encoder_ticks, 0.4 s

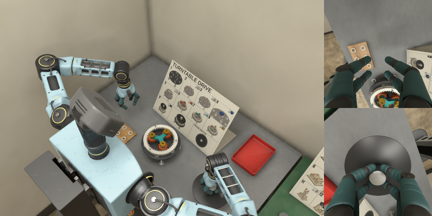R joints 100 72 -121 130 -102 72 90, 355 -260 82, 0 0 -100, -86 51 0, 8, tips 20 -12 130, 19 12 130, -19 12 130, -19 -14 130. L joints 115 75 -122 123 91 -80 -149, 393 298 151, 0 0 -100, 97 -26 0, 29, tips 18 22 131, 19 -23 131, -19 -22 131, -19 22 131. Torso joints 671. Base. Camera -137 -506 1310, 42 45 -79, 69 -72 -4
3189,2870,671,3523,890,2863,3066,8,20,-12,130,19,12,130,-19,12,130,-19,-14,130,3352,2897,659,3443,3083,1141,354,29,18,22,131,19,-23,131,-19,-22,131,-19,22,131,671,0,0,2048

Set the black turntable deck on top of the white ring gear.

3196,2874,677,3528,899,2874,3064,0,18,6,121,19,-17,113,-19,-16,114,-19,15,114,3352,2897,659,3443,3083,1141,354,29,18,22,131,19,-23,131,-19,-22,131,-19,22,131,671,0,0,2048
